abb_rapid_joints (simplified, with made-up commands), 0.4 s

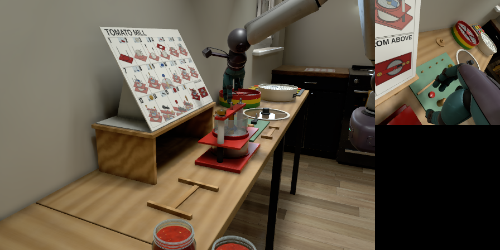R joints -43 33 -33 93 -23 54 93, 565 63 170, 0 1 -100, 43 -90 -1, 43, tips 15 18 124, 24 76 125, 6 76 125, -10 40 66, -21 39 60. Torso joints 707. Base. Camera 195 1102 395, 44 -85 -29, -89 -46 0
MoveAbsJ [-43.4,33.2,-33.1,92.9,-22.8,53.7,93.1], v10, fine, tool0;
g_MoveTo 42.5;
Set_thumb [14.7,18.3,124.1];
Set_index [23.6,75.8,125.1];
Set_middle [6.1,75.8,125.3];
Set_ring [-9.6,40.2,65.8];
Set_little [-21.4,39.3,59.6];
Set_torso [706.9];
Set_base [0.0,0.0,0.0];

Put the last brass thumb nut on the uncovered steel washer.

MoveAbsJ [-30.2,33.8,-33.0,99.9,-24.9,35.1,80.4], v300, fine, tool0;
Set_thumb [15.0,17.8,124.1];
Set_index [23.7,75.4,125.1];
Set_middle [5.5,75.2,125.6];
Set_ring [-9.6,40.3,66.0];
Set_little [-21.2,39.3,59.6];
Set_base [0.0,0.2,0.0];
